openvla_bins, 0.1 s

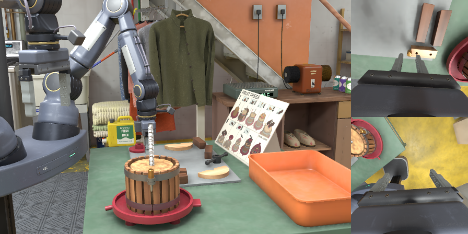R -274 -25 875, 2 98 22, -34 21 -92, 110. L -97 124 1445, 2 98 22, 18 21 -96, 34. Base. Camera 1314, -2 -98 -22

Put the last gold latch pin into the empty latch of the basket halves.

128 128 128 128 128 128 255 128 134 129 128 128 128 78 128 128 128
